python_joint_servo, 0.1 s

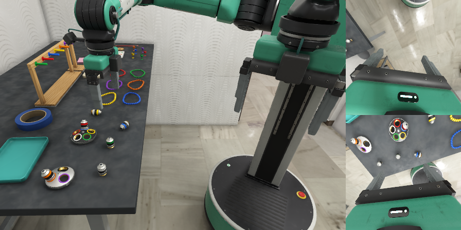R joints 114 73 -118 98 -84 85 92, 548 -503 177, 0 -1 -100, -93 -37 0, 110. L joints 95 6 -80 82 -86 101 -103, 572 -79 277, 0 0 -100, 0 100 0, 110. Torso joints 615. Camera 924 -87 471, -73 -39 -56, -50 87 4
right.servo_j([1.990, 1.271, -2.053, 1.713, -1.470, 1.475, 1.604])
right.gripper.move(0.110)
left.servo_j([1.661, 0.105, -1.394, 1.438, -1.507, 1.766, -1.795])
left.gripper.move(0.110)
torso.move(0.615)

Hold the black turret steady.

right.servo_j([1.982, 1.270, -2.055, 1.701, -1.471, 1.468, 1.636])
left.servo_j([1.646, 0.110, -1.390, 1.457, -1.524, 1.726, -1.714])
